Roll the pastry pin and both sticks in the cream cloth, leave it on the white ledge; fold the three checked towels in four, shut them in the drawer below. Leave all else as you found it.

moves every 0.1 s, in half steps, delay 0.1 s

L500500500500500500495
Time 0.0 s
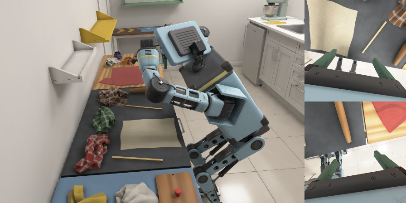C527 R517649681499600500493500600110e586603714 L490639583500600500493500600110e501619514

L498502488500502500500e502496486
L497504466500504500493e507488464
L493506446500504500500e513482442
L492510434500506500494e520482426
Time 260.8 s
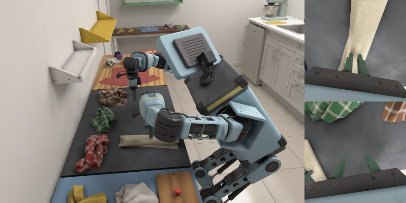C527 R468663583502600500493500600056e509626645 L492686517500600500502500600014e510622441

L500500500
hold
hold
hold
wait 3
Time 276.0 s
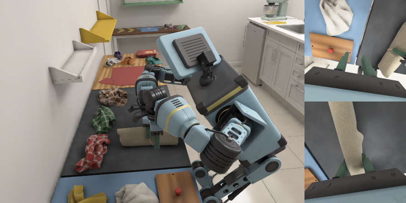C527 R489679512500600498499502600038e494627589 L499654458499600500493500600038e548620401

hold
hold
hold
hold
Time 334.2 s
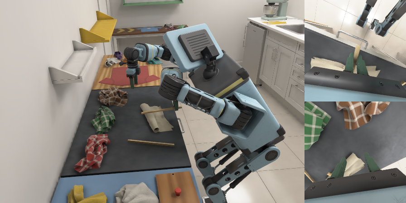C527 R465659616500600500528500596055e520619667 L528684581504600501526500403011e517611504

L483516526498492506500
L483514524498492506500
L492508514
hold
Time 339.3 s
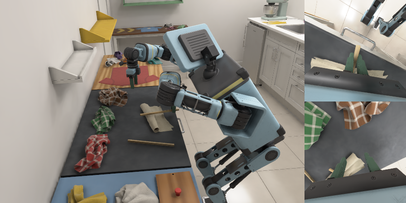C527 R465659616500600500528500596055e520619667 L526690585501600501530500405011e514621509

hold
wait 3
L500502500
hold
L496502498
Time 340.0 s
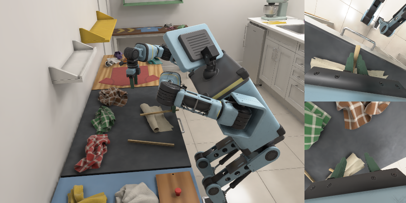C527 R465659616500600500528500596055e520619667 L526690585501600501530500405011e514621509

L490500496
L486502496
L486502496
L486500496
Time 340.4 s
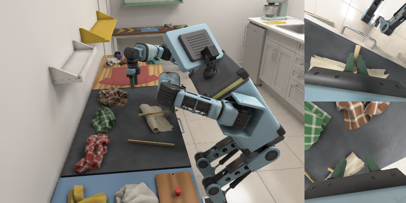C527 R465659616500600500528500596055e520619667 L523690585501600501530500405011e513622508

L484500496
L484502494
L486502494
L486502496
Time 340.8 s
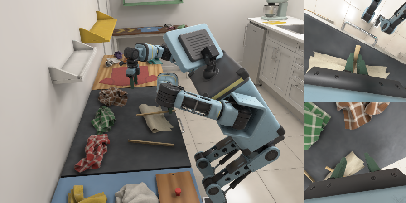C527 R465659616500600500528500596055e520619667 L520690583501600501530501405011e513622506

L484502496
L486500496
L486500496500498500500
L484502496
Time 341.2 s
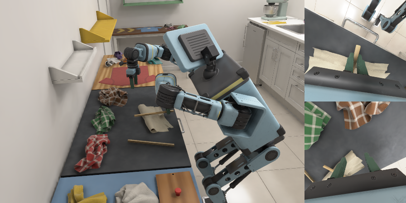C527 R465659616500600500528500596055e520619667 L517690582501600501531500405011e512623505

L484502496
L486502494
L486502494500500498500
L484500496
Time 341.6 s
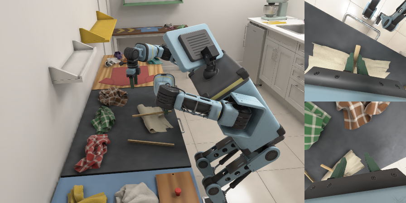C527 R465659616500600500528500596055e520619667 L513690581500600500531500405011e512623504

L484500496
L486502496
L486502496
L486502496
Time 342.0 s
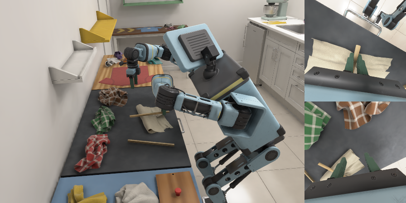C527 R465659616500600500528500596055e520619667 L510690580500600500531500405011e512624503

L486500494
L484500494
L484502496
L486502496
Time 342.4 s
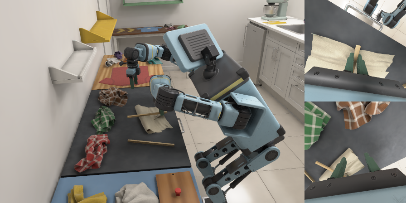C527 R465659616500600500528500596055e520619667 L506690579500600500531500405011e512625502

L486500496
L484500496
L484502496
L486502496
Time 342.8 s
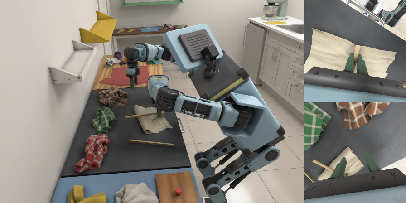C527 R465659616500600500528500596055e520619667 L503690578500600500531500405011e511625501

L486502496
L486502496
L486502496
L484500494
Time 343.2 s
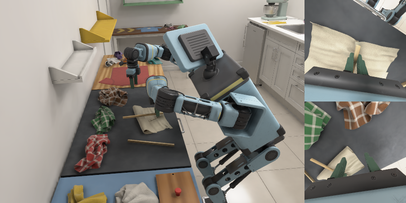C527 R465659616500600500528500596055e520619667 L500690577500600501531500405011e511626501

L484502494
L486502496
L486502496
L484500494
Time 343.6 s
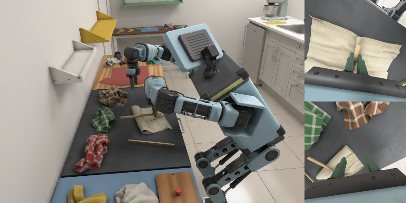C527 R465659616500600500528500596055e520619667 L497690576501600501531500405011e511626500

L484500494
L486502496
L486502496
L488502496
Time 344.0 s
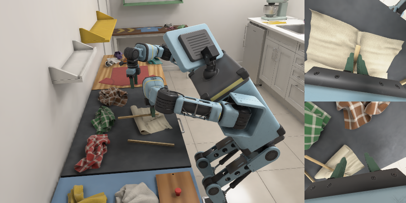C527 R465659616500600500528500596055e520619667 L493690575500600501531500405011e511627500

hold
hold
hold
hold
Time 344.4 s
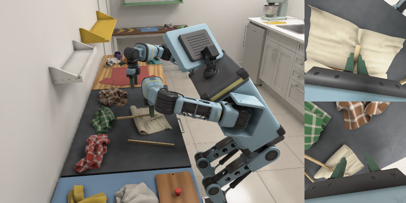C527 R465659616500600500528500596055e520619667 L493690575501600501531500405011e511627499

hold
hold
hold
hold
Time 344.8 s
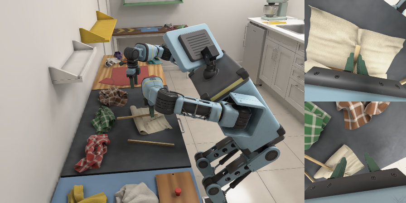C527 R465659616500600500528500596055e520619667 L493690575501600501531500405011e511627499

L496500498
L488500496
L484502496
L482502496
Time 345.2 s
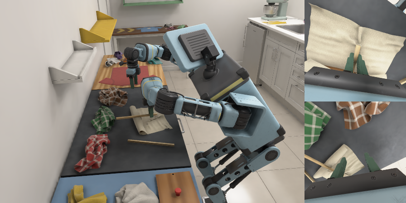C527 R465659616500600500528500596055e520619667 L490690574500600501531501405011e511627499

L484502494
L484502494
L482500494
L482502494
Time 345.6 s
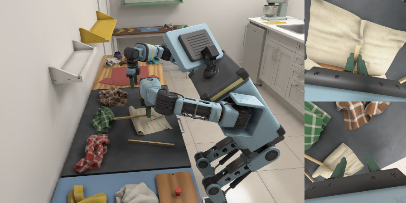C527 R465659616500600500528500596055e520619667 L486690573501600501531501405011e511628499

L484502494
L484502494
L482500494
L484502496
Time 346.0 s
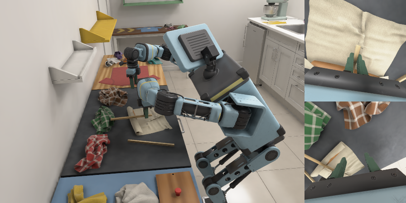C527 R465659616500600500528500596055e520619667 L483689572501600501531500405011e510629499

L484502496
L484502494
L482502494
L482500496
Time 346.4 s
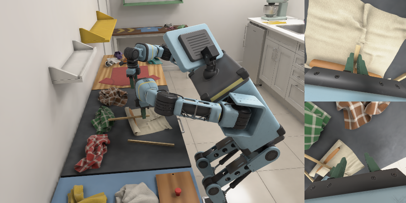C527 R465659616500600500528500596055e520619667 L479689571501600501531501405011e510629499

L484500496
L484502494
L482502494
L482500494
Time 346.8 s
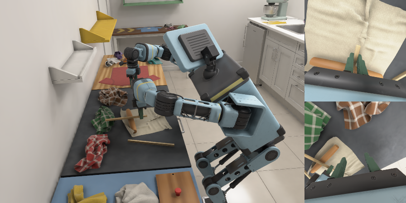C527 R465659616500600500528500596055e520619667 L475689570501600501531501405011e510630500

L484500496
L484502494
L484502494
L482502494
